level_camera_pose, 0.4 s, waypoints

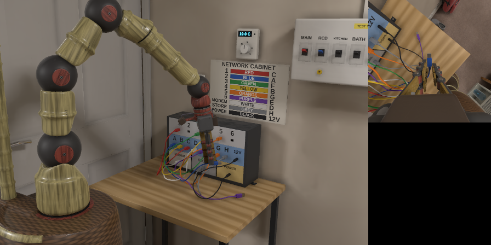R 102 490 1334, 18 98 1, 8 0 -100, 13. Camera 678, 0 25 97, 100 -1 0
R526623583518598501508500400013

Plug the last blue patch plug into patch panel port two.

R513612604516598507535501406000
